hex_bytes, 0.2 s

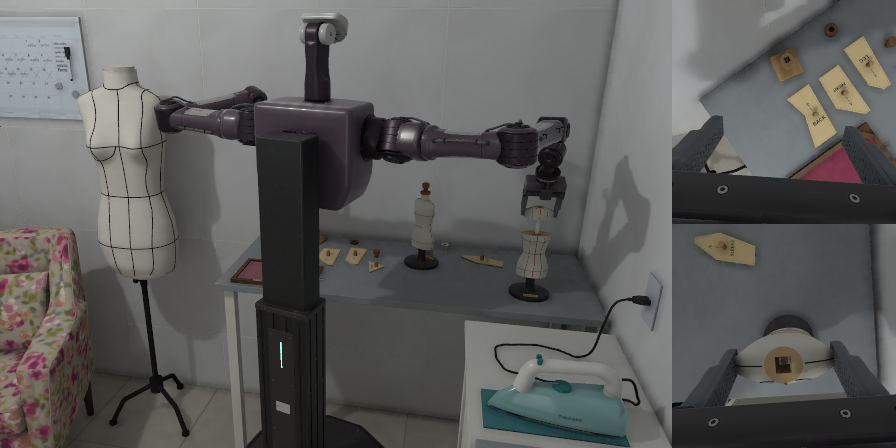R 622 538 1608, 6 94 34, 98 0 -19, 83. L -192 498 1971, 29 92 25, 62 1 -78, 110. Base. Camera 816, 0 34 94, 100 0 0

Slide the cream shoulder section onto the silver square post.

7CE80389F8017FD80047F807803803800800800000800800800
